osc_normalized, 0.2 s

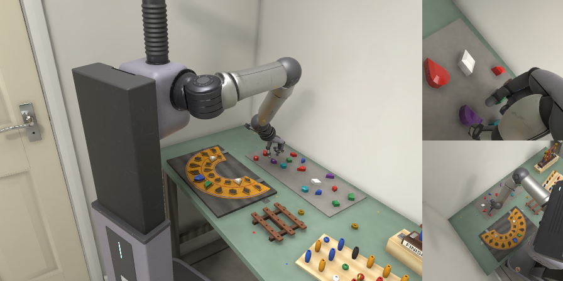R 520 -166 807, -1 0 -100, 91 -41 0, 15, tips 13 20 104, 13 59 105, 6 37 62, -9 34 55. Base. Camera -570 -684 1527, 69 54 -49, 62 -78 1

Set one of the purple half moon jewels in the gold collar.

[0.001, -0.001, -0.004, 0.001, -0.007, 0.001, 0.61, 0.000, 0.000, 0.000, 0.000, 0.000, 0.000, 0.000, 0.000, 0.000, 0.000, 0.000, 0.000, 0.000, 0.000, 0.000]
